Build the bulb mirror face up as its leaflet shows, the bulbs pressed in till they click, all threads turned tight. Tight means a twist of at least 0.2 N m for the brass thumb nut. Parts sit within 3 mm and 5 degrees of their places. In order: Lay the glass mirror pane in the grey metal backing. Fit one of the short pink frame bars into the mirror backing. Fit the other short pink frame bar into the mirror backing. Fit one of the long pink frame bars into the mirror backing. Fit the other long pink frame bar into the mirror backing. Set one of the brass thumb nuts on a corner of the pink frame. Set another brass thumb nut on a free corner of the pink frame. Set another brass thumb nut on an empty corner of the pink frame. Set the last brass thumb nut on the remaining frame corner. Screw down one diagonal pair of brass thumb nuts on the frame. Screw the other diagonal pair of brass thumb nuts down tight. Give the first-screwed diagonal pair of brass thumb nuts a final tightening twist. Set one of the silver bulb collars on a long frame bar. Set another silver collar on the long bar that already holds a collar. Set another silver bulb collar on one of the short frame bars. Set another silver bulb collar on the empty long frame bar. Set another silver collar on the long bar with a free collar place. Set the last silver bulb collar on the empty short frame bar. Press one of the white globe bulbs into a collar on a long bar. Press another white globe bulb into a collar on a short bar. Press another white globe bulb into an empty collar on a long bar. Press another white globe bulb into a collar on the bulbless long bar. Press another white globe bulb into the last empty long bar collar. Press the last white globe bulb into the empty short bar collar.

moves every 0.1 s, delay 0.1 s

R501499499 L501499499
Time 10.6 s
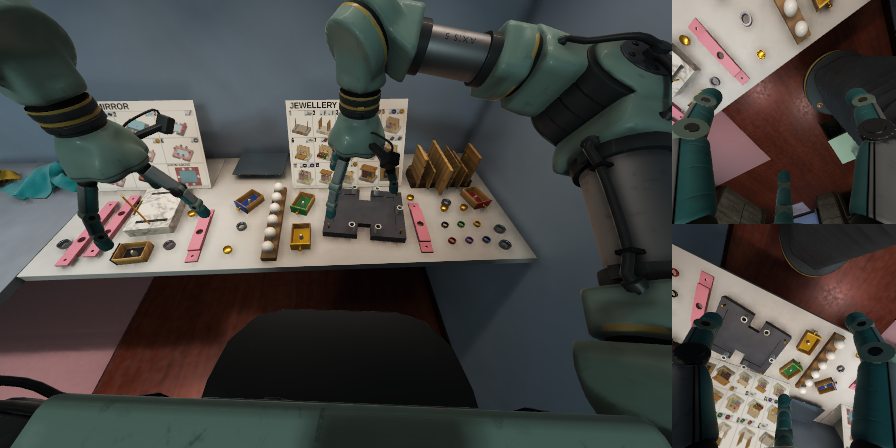C550 R506574337500600500400500504142t500418647i571541647m429541647e573525318 L419570318500600500600500497142t500582647i571459647m429459647e379491263 E502550

hold
L499498498500499500500
L497497497
L493496496501497499500
L490495494502496499500
L486495493502494498500
L483495492502494497500
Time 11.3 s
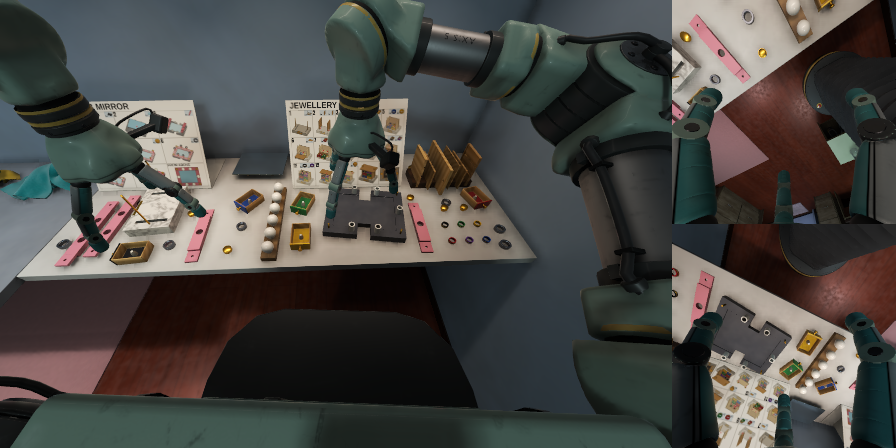C550 R506574337500600500400500504142t500418647i571541647m429541647e573525318 L417570317501600501600499499142t500582647i571459647m429459647e378492260 E502550

L481496490502493497500
L480496489502492496500e480518479
L479498487502491495500e478522477
L479500486502491494500e477527476
L479502485502491493500e477531476
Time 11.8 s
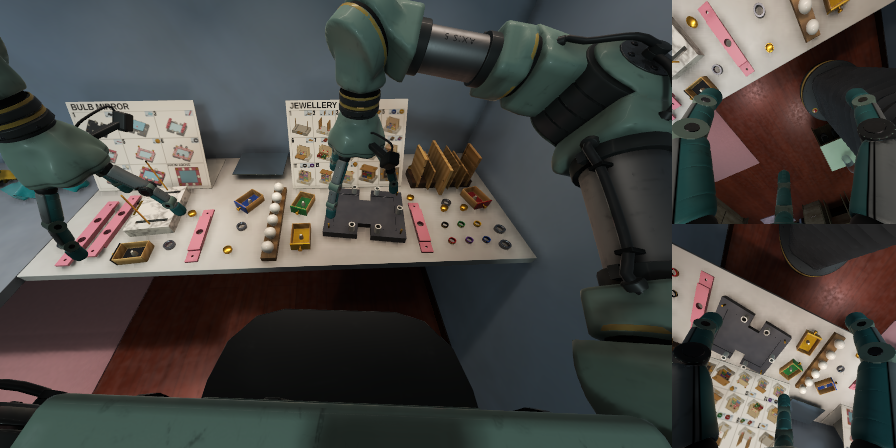C550 R506575337500600500400500504142t500418647i571541647m429541647e573525318 L409569313507600504599493510142t500582647i571459647m429459647e368500249 E502550

L481504485501491492500e477535477
L484507486501491491500e477540479
L488510487501492490500e478543482
L492513488500493490500e479547487
L497515490500495489500e480552492
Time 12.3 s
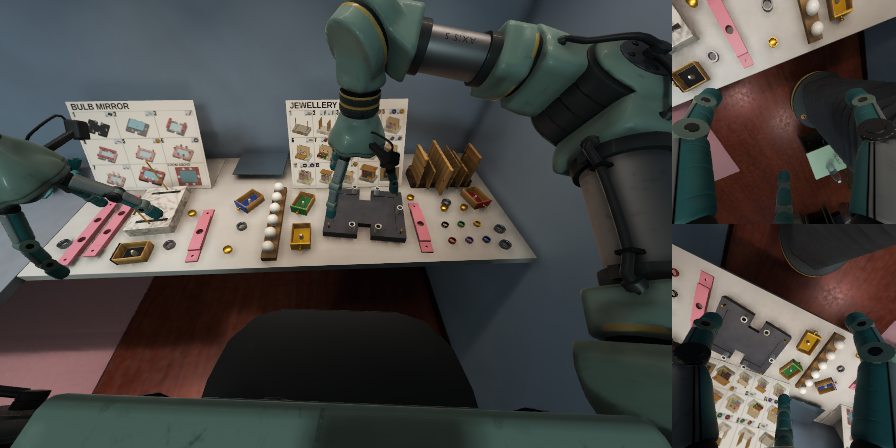C550 R506574337500600500400500504142t500418647i571541647m429541647e573525318 L402571308519598508595480522142t500582647i571459647m429459647e359516240 E502550

L503517492499497489500e482556499
L509518496499499488500e485558506
L515518499499502489500e489557514
L521517503499504489500e491558520
L528515505499506490500
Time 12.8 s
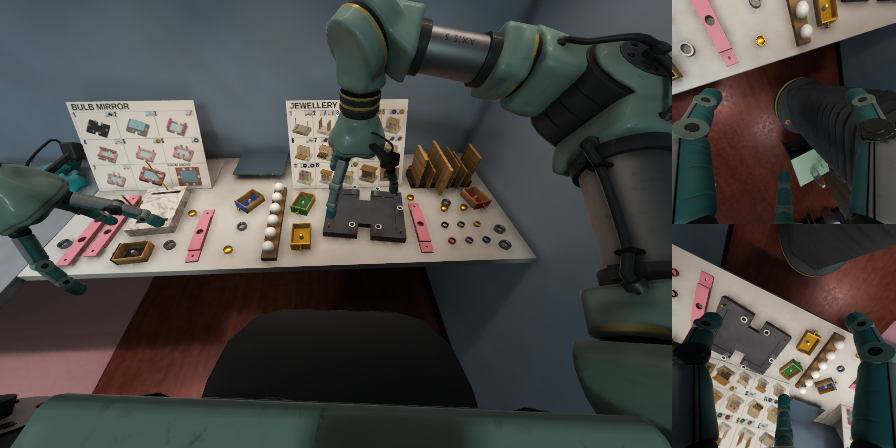C550 R506575338500600500400500504142t500418647i571541647m429541647e573526318 L404578307533594508591466525142t500582647i571459647m429459647e354535240 E502550

Re499500500 L533512508499508491500e501555539
L538508510499510493500e505550547
L539504512499511495500e510540552
L537501514500511497500e513528552
L531499516500510500500e513515547
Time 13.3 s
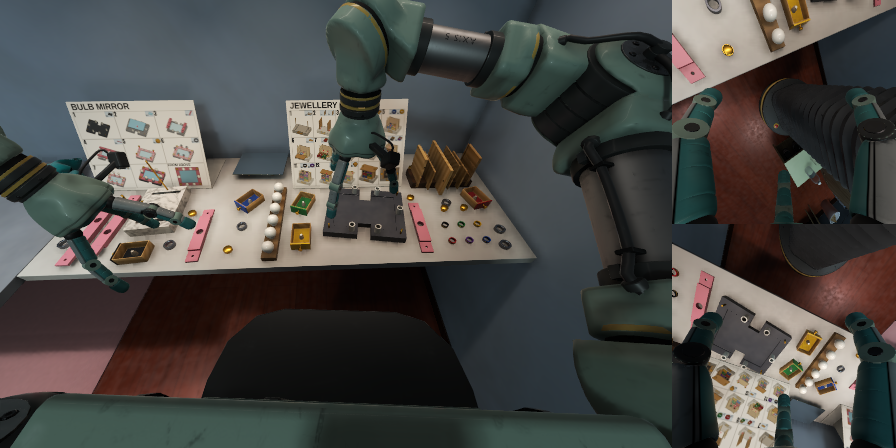C550 R506574338500600500400500504142t500418647i571541647m429541647e574525318 L417583310545590502588456516142t500582647i571459647m429459647e354555254 E502550

L524498517500509502500e512505541
L519497517500508504500e514497540
L515496516500507506500e513492536
L513495516500506507500e512487532
L511494516501505508500e513482531
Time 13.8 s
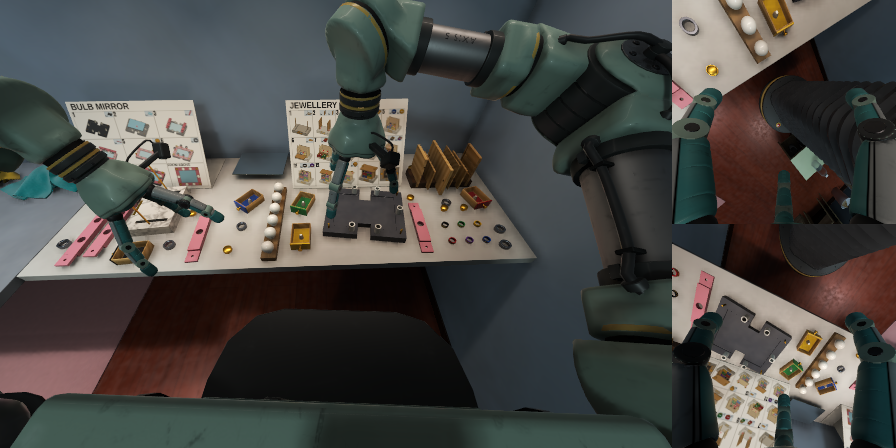C550 R506574337500600500400500504142t500418647i571541647m429541647e573525318 L426583317542591496591458505142t500582647i571459647m429459647e359557271 E502550

L510492516501505509500e513479529
Re499500500 L508491515502504510500e513477526
L506489514502504511500e513473523
L504489513502503511500e513474521
L502488512502502511500e513472518
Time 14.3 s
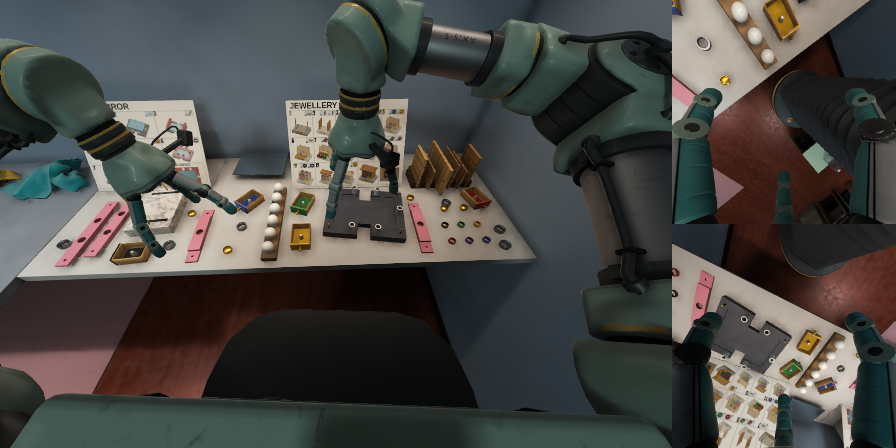C550 R506574337500600500400500504142t500418647i571541647m429541647e573525317 L429580324529596494596471498142t500582647i571459647m429459647e365547283 E502550

L501488511502502511500e512474516
L499488510502501511500e512472513
L498487509502501511500e511473511
L497487508502500510500e511474509
L497487507502499509500e510476507
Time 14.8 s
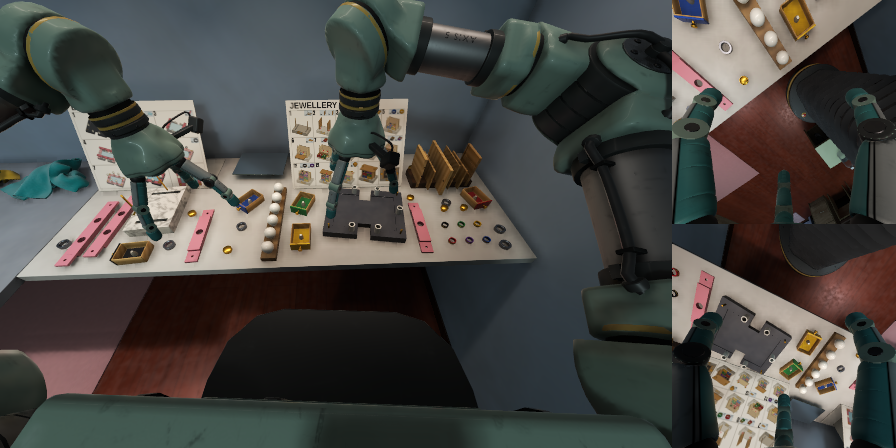C550 R506574337500600500400500504142t500418647i571541647m429541647e573525317 L429576328515599496599485495142t500582647i571459647m429459647e368538287 E502550

L497488505502499508500e509478505
L496489504502499507500
L496490503502499506500
L497491503502499506500
L498493502
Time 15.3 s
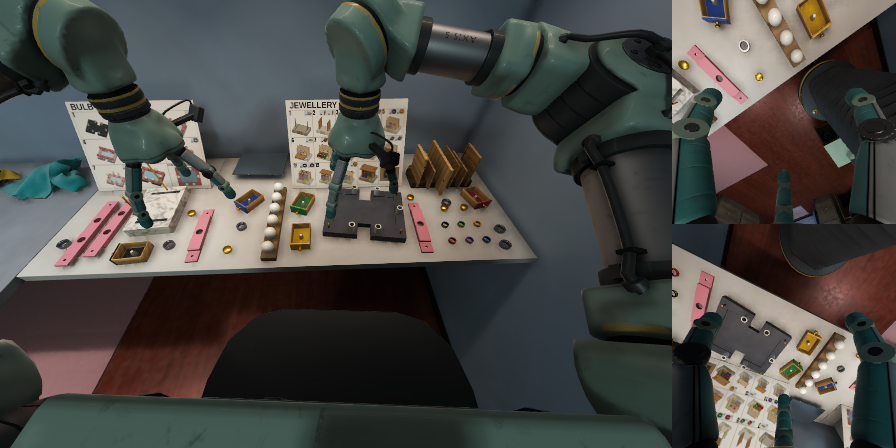C550 R506574337500600500400500504142t500418647i571541647m429541647e573525318 L426572331504600499600496496142t500582647i571459647m429459647e371530288 E502550

L499495501
L500496500500500502500
Le502495501
hold
hold
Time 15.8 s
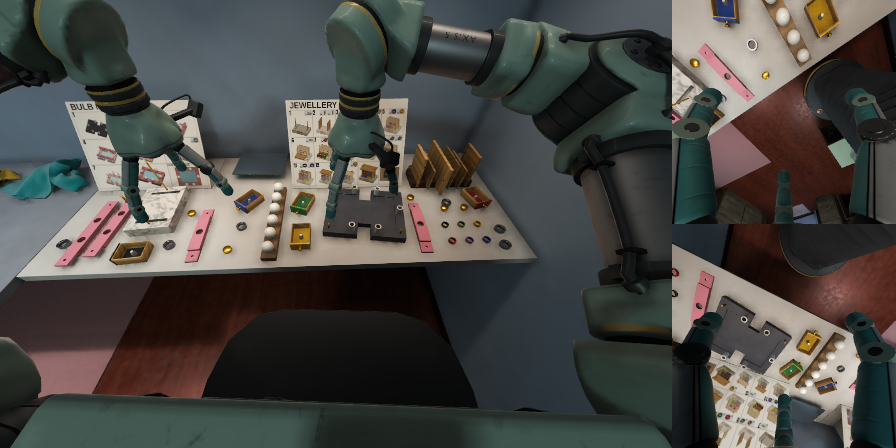C550 R506574337500600500400500504142t500418647i571541647m429541647e573525317 L425570332500600500600500497142t500582647i571459647m429459647e372527289 E502550

hold
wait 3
L502497498
hold
hold
L502498498
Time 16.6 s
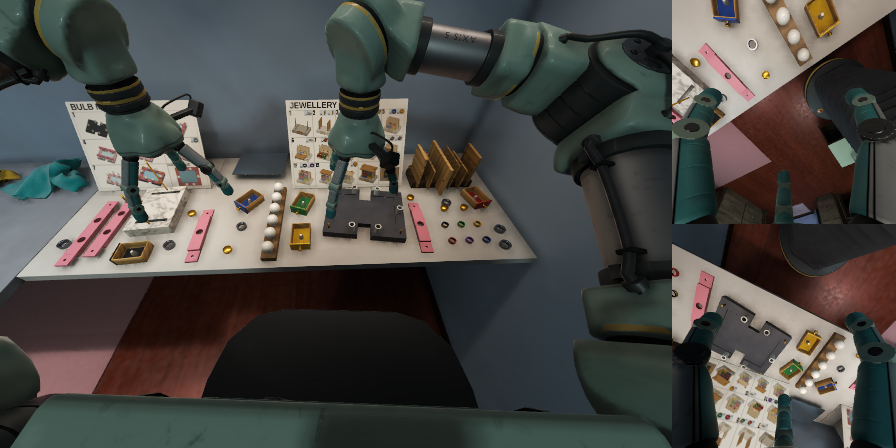C550 R506574337500600500400500504142t500418647i571541647m429541647e573525318 L426570332500600500600500497142t500582647i571459647m429459647e372526289 E502550

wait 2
B502501497
B509505485
R501499499 B520511466
B530517449
B536519440
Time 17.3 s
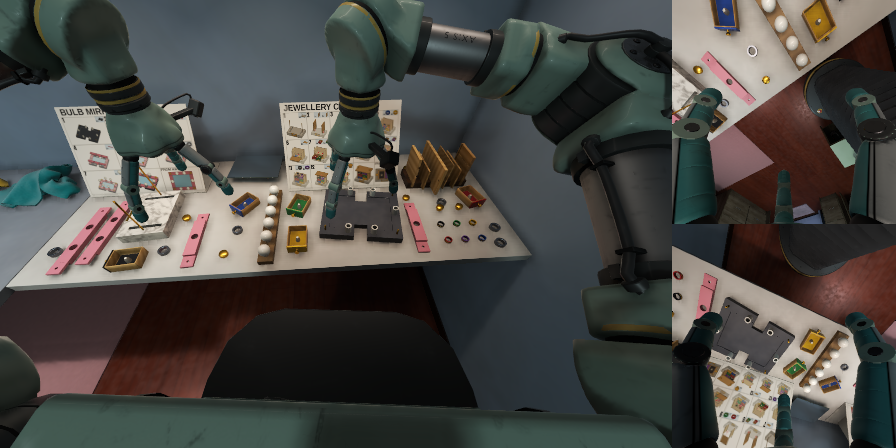C550 R506574338500600500400500504142t500418647i571541647m429541647e572525320 L425569332500600500600500497142t500582647i571459647m429459647e372527291 E502550

B536519441
B530516451
B519511468
B509505483
B508507482
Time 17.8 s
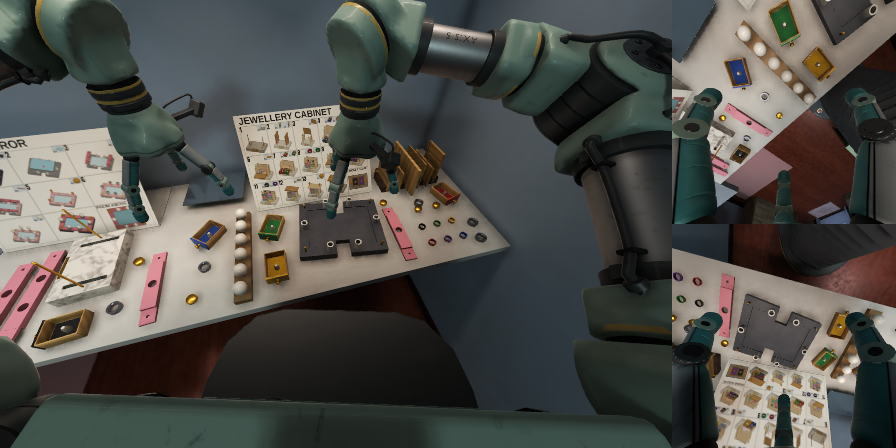C551 R507575336500600499400500504142t500418647i571541647m429541647e575525315 L426571331500600499600500497142t500582647i571459647m429459647e373526286 E502550

B516515467
B527523450
B532527442
B532527443
B526522454
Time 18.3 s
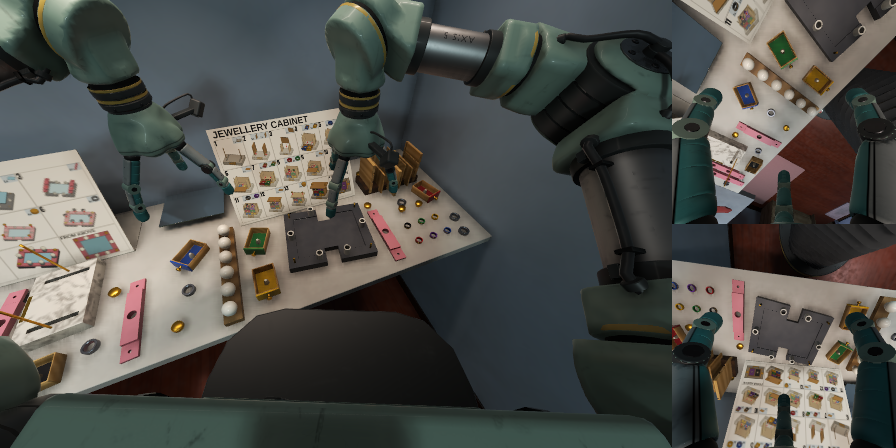C550 R506575338500600500400500504142t500418647i571541647m429541647e573525318 L426570333500600499600500497142t500582647i571459647m429459647e373527294 E502550

B515513472
hold
hold
hold
hold
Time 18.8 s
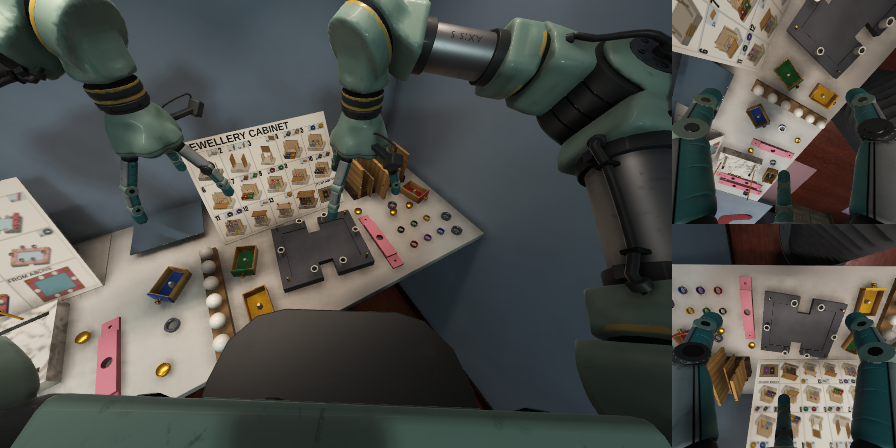C550 R507574336500600500400500504142t500418647i571541647m429541647e574525317 L426569330500600500600500496142t500582647i571459647m429459647e372526288 E502550

hold
hold
hold
hold
hold
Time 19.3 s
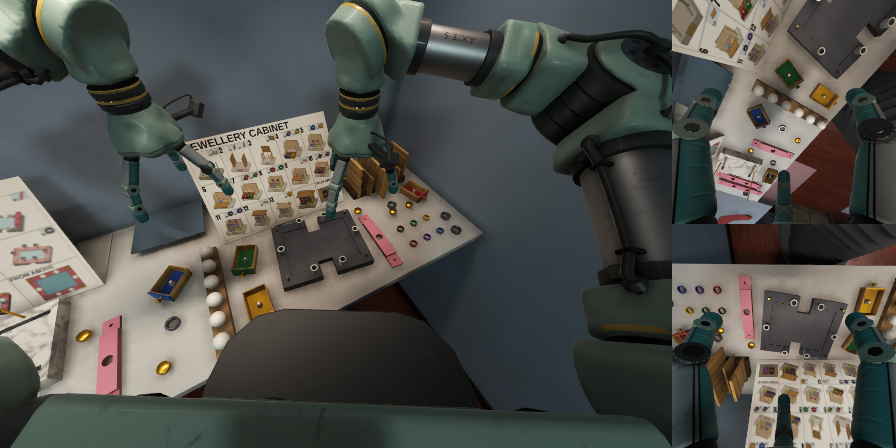C550 R506575337500600499400500504142t500418647i571541647m429541647e573525317 L426570332500600499600500497142t500582647i571459647m429459647e373526288 E502550

hold
hold
hold
Lt500502499i501499499m499499499
Lt500509496i508496496m492495496
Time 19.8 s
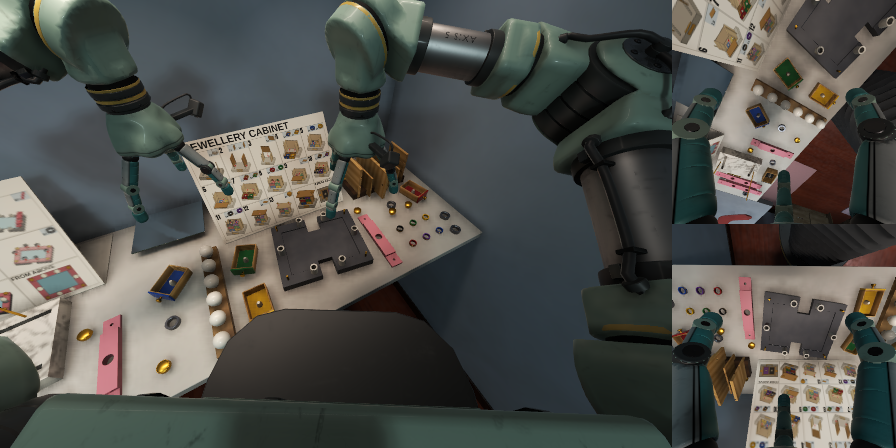C550 R506574337500600500400500504142t500418647i571541647m429541647e573525318 L426570332500600500600500497142t500582647i571459647m429459647e372526289 E502550

Lt500518488i517491489m483490489
R502498498 Lt500523484i521488485m479488485
Lt500518485i517490486m483490486
hold
hold
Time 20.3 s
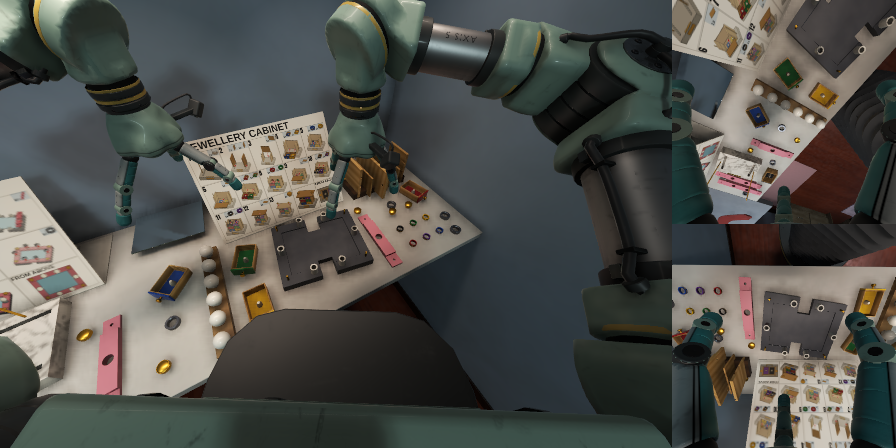C550 R506574337500600500400500504142t500418647i571541647m429541647e573525318 L426570332500600500600500497142t500607629i593447632m407446631e372526289 E502550

hold
hold
L486513502504496498500t500492507i492505505m508505505
L471528505509493495500t500488510i488506508m511507508
L456542508512489493500t500489509i489506508m510506507
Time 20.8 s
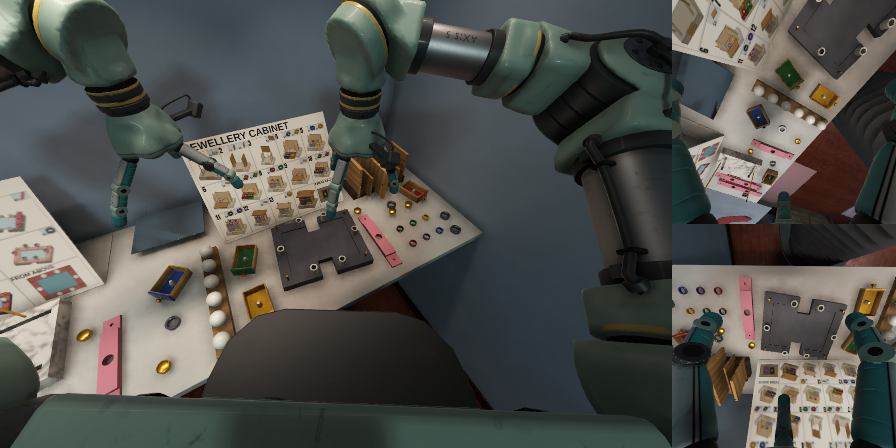C550 R506574337500600500400500504142t500418647i571541647m429541647e573525317 L424572332501600501600499498142t500605631i591448632m409447632e372527288 E502550

L451546508514488493500t500487510i489506509m510506508
L450547509514488494500t500488508i490506508m510506508
L452546509515488494500t500487508i489506508m511506508
L453546509515488495500t500489505i489507506m512507506
L453546509516488495500t500492503i489506504m511506504
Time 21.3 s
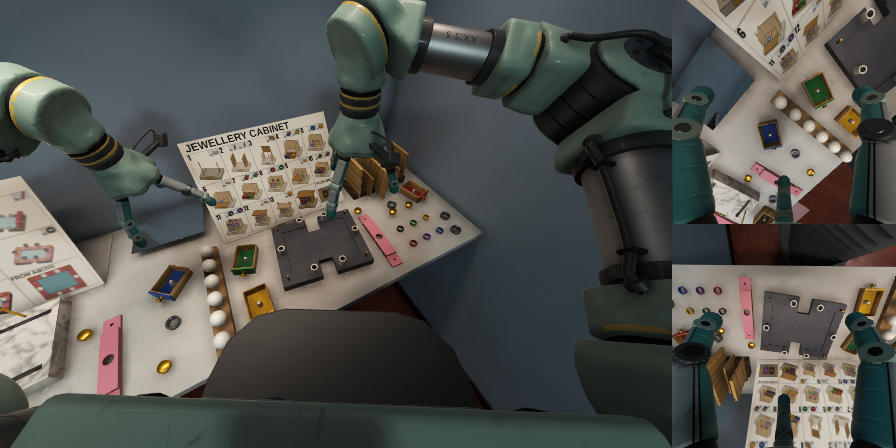C550 R506574337500600500400500504142t500418647i571541647m429541647e574525318 L403593338509597523598487514142t500584646i573458645m426458645e358545267 E502550

L452547509516488496500t500494501i490506502m509505502
L451547509516488496500t500496500i489506500m511506501
L451547509516488496500t500495500i491506500m511506500
L452547509516488497500t500493500i491505500m510506500
L453546510516488497500t500490500i490506500m510506500
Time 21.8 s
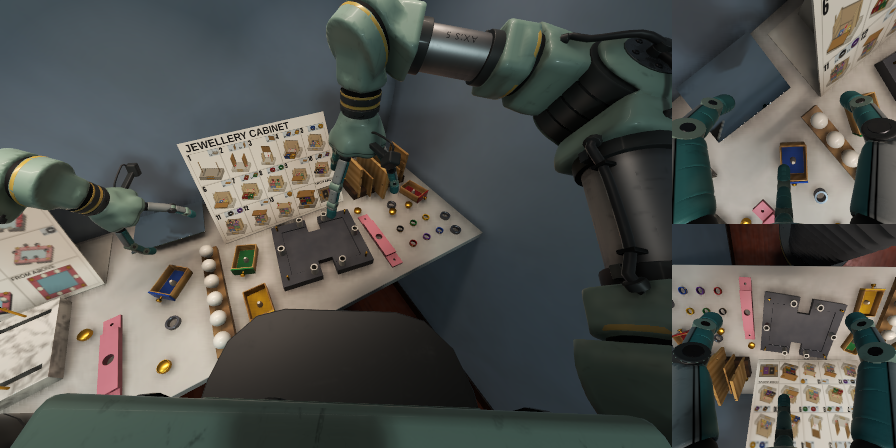C550 R507574337500600500400500504142t500418647i571541647m429541647e574525318 L384612343509589544594477527121t500574647i557467647m443467647e353552251 E502550

L456544509515489498500t500491500i490505500m510506500
L468532506511492499500t500491500i491505500m510506500
Lt500492500i490506500m510506500
Lt500492500i490506500m510506500
Lt500491500i490506500m510506500
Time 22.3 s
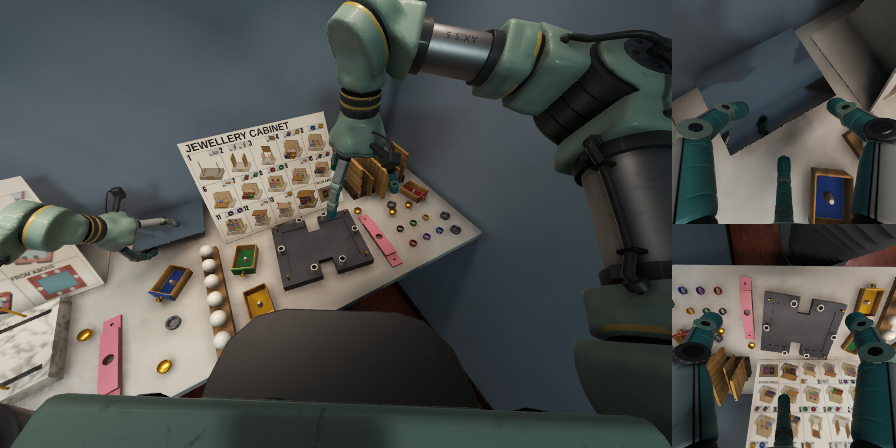C550 R507574337500600500400500504142t500418647i571541647m429541647e574525318 L372624346505582557590471533088t500559647i542476647m458476647e353553247 E502550

Lt500490500i490506500m510506500
Lt500490500i490506500m509505500
Lt500491500i495503500m505503500
Lt500489500i496502500m504502500
L500498500t500488500
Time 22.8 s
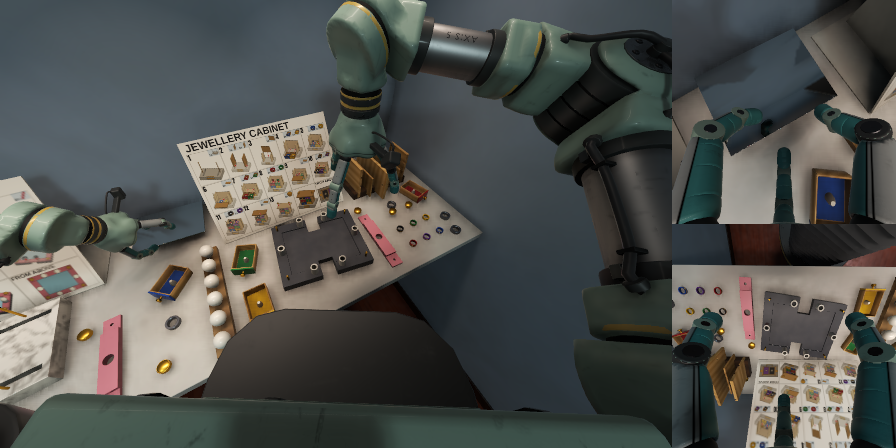C550 R507574337500600500400500504142t500418647i571541647m429541647e574525318 L371624346505582557590472533061t500544647i531482647m469482647e353553247 E502550

Lt500497499i494503498m506503498
Lt500489497i485509495m515509495
L501498500t500497500i501500500m499500500
hold
hold
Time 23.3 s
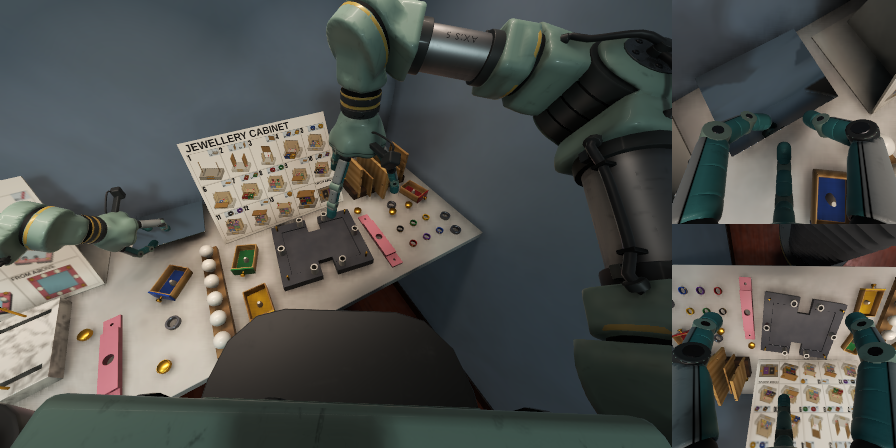C550 R507574337500600500400500504142t500418647i571541647m429541647e574525318 L371624346505582557590472533047t500534646i526485646m474485646e353553247 E502550

hold
L500508503501500500500
L499518506
L499527509
L498528509500501500500
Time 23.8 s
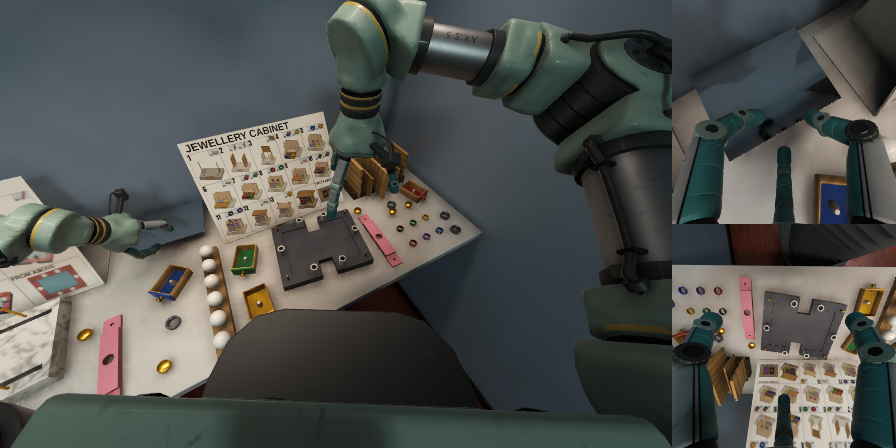C550 R507574337500600500400500504142t500418647i571541647m429541647e574525318 L371627348505582557590471533053t500535647i530483647m470483646e353554249 E502550

L499523507
L499517505
L498510505
L497504508
L495500511
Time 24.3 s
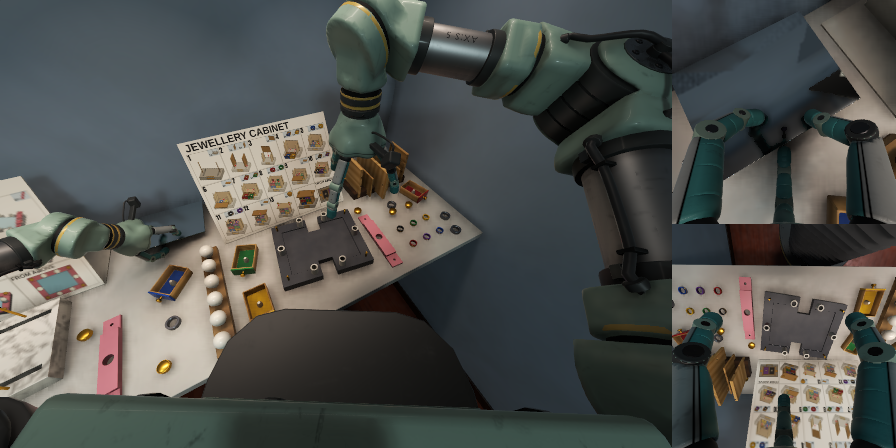C550 R507574337500600500400500504142t500418647i571541647m429541647e574525318 L370636351506582557590471532053t500535647i530483647m470483646e354556255 E502550

L496498512
L497498509
hold
hold
hold
